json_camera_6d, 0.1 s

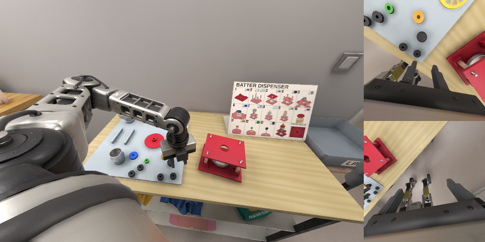R 338 120 174, 0 78 63, 78 40 -49, 110. L -12 160 468, 1 77 63, 95 -20 23, 38. Base. Head 39 39. Camera 533, 0 -78 -63
{"right": {"position": [0.338, 0.120, 0.174], "rotation": [0.627, -0.490, 0.605, 0.779, 0.397, -0.486], "gripper": 0.110}, "left": {"position": [-0.012, 0.160, 0.468], "rotation": [-0.307, -0.602, 0.737, 0.952, -0.201, 0.232], "gripper": 0.038}, "base": [0.000, 0.000, 0.000], "head": [0.678, 0.682]}

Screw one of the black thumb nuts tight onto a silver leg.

{"right": {"position": [0.338, 0.120, 0.174], "rotation": [0.627, -0.491, 0.605, 0.779, 0.396, -0.486], "gripper": 0.110}, "left": {"position": [-0.033, 0.194, 0.489], "rotation": [-0.356, -0.587, 0.727, 0.934, -0.223, 0.278], "gripper": 0.038}, "base": [0.000, 0.000, 0.000], "head": [0.678, 0.682]}
